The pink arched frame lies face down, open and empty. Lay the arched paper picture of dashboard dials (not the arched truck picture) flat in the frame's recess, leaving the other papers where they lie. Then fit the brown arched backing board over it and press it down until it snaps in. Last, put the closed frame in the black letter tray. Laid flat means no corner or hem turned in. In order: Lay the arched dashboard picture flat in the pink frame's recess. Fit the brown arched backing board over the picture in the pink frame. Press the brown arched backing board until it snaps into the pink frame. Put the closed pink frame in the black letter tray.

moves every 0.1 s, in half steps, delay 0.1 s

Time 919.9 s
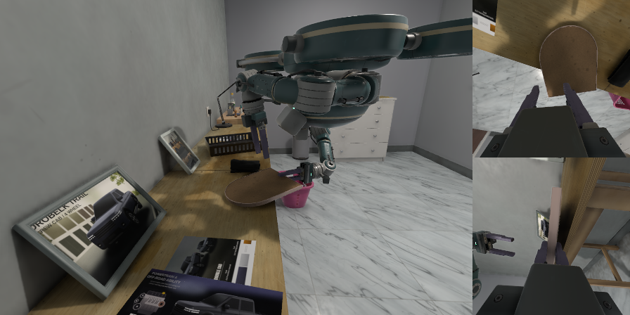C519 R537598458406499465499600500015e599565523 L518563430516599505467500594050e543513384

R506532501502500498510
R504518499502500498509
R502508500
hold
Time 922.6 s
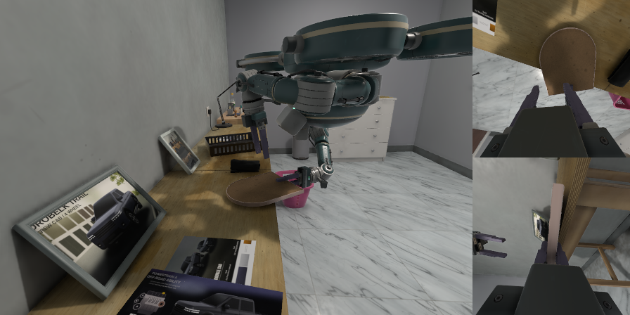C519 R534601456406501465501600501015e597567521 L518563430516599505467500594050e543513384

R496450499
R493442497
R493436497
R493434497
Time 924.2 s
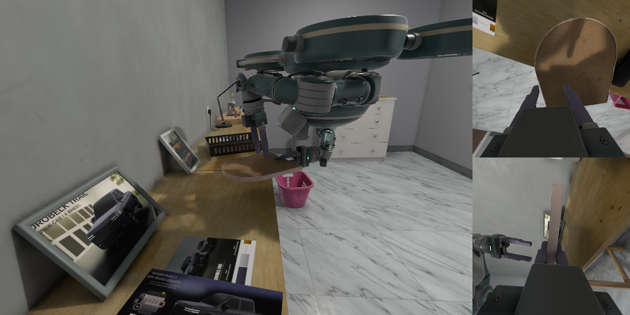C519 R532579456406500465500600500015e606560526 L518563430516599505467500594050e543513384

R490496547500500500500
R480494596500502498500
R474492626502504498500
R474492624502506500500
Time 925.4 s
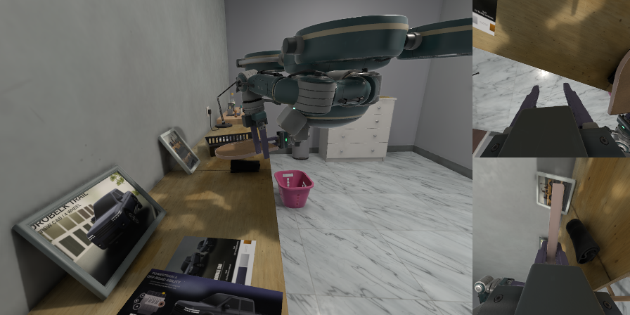C519 R521576513405507469506600502015e589534571 L518563430516599505467500594050e543513384

R477496611502506500500e354438525
R474494618502506500500
R474490626502506500500
R476490628502506498500
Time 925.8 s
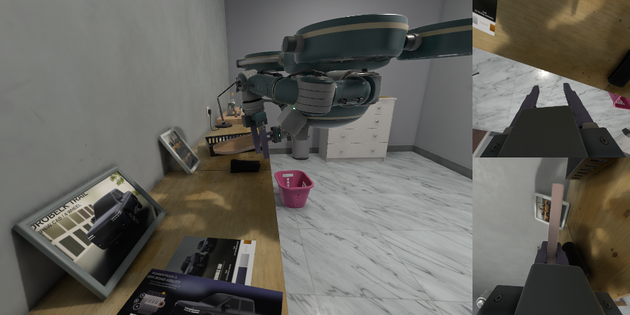C519 R517575532405510472509600503015e560522578 L518563430516599505467500594050e543513384

R478490627502508498500
R478490627502510498500
R481490629502510500500
R481488631503508497500
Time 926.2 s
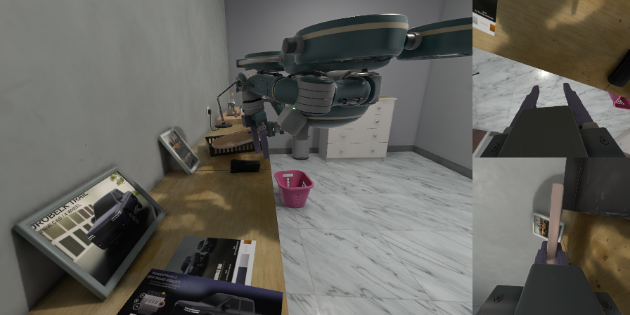C519 R513574557404514475513599503015e547515574 L518563430516599505467500594050e543513384

R481488631503508497500
R481488629502510498500
R483492620501510496500
R484496606505508493500e536502513
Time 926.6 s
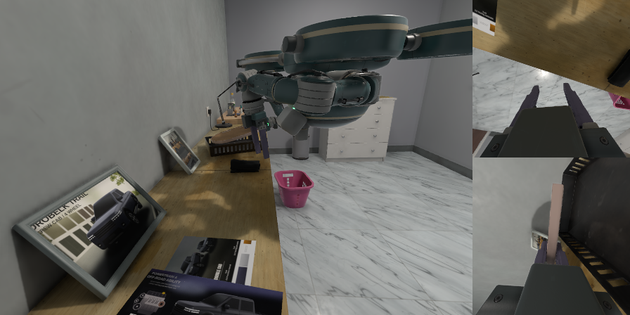C519 R509573582404517479517598505015e548514575 L518563430516599505467500594050e543513384

R483500583506506489500e529496510
R484504559504506483500 L500500500
R483510536506504478500
R483514516508502478500
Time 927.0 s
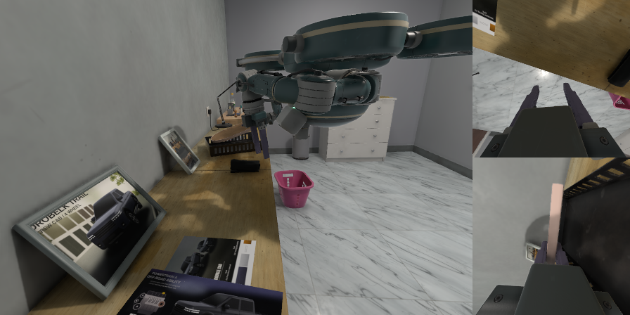C519 R505573602405528485527596506015e552514576 L518563430516599505467500594050e543513384

R484516503506500480500
R487516499505500485500
R489516498502500491500
R489514498
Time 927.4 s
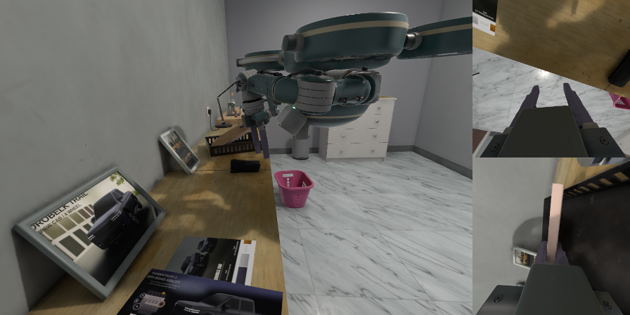C519 R502576604411543487542590510015e547511574 L518563430516599505467500594050e543513384

R493510497
R498504498e515494505
R498500500
R498500500500500500500
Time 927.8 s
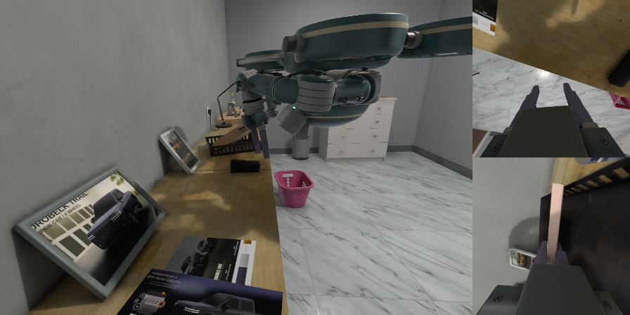C519 R501579604411544487543590510015e547511575 L518563430516599505467500594050e543513384

Re511490504
hold
hold
R498498509
R498500517502500498540
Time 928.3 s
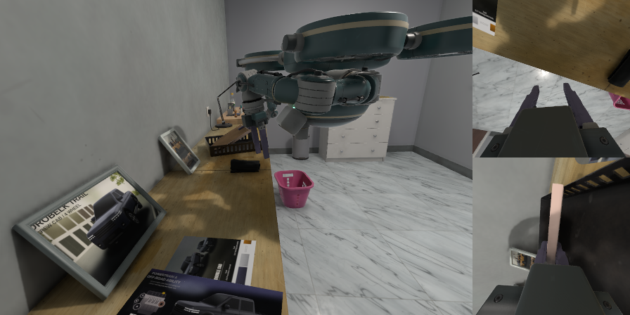C519 R501579604411544487543590510015e547511575 L518563430516599505467500594050e543513384

R497500515502500498540
R497502505500500500540
R496502499500500500540e507496503 Le500500498
R496502499500500500540e506496501
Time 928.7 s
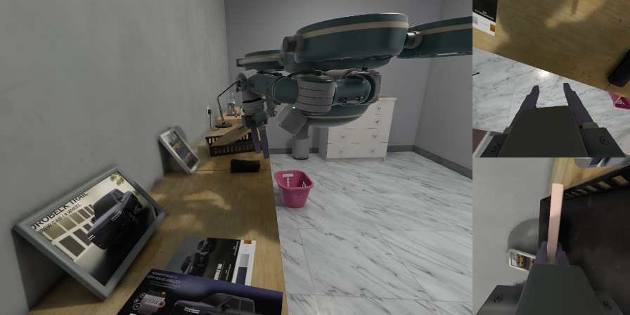C519 R500579606411545487544589511015e548512575 L518563430516599505467500594050e543513384

R496500499500500500540e504494501 Le500500498
R498502500500500500540
R498502500502500498537
R498508500501500496500
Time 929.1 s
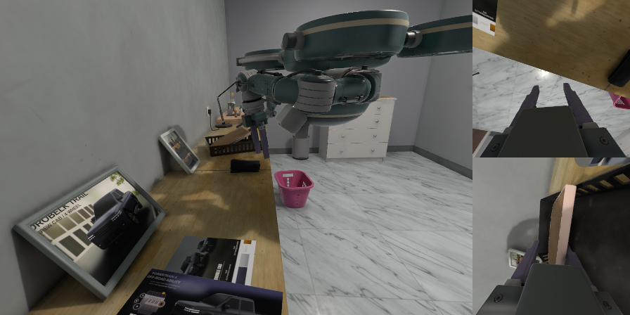C519 R499579605412545487544589511052e549512575 L518563430516599505467500594050e543513384

R500520500503500487500
R502536502504500481500
R504548501506500472500
R504554501507498466500
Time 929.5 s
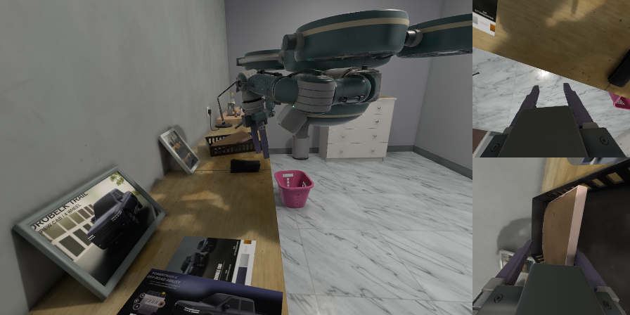C519 R500585606416554488552584513076e549511575 L518563430516599505467500594050e543513384

R504550501506496462500
R507544503504496460500
R513532503503494465500
R518520506502494471500
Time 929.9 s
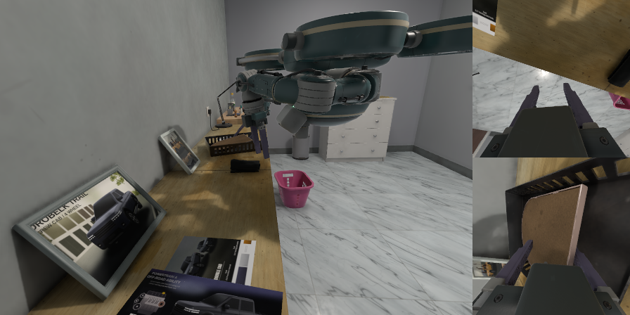C519 R501594606433574488572568517076e545511574 L518563430516599505467500594050e543513384

R526510507500496480500
R528504508499496484500
R528498508497496486500
R526488507496496491500
